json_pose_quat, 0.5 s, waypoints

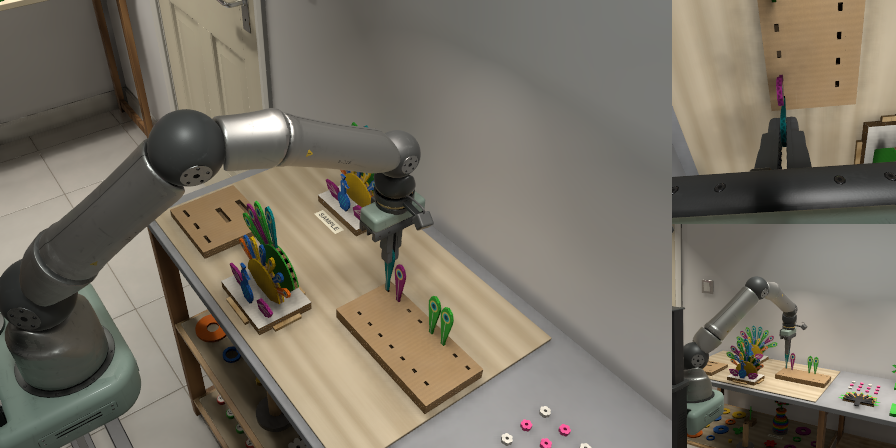R 604 -183 129, 0 0 -100, -100 1 0, 5. Camera 12 -855 971, 43 62 -65, 82 -58 0
{"arm": {"position": [0.604, -0.183, 0.129], "rotation": [0.001, 0.704, -0.710, 0.000], "gripper": 0.005}}

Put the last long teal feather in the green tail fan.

{"arm": {"position": [0.553, -0.140, 0.186], "rotation": [-0.019, 0.704, -0.710, -0.019], "gripper": 0.006}}
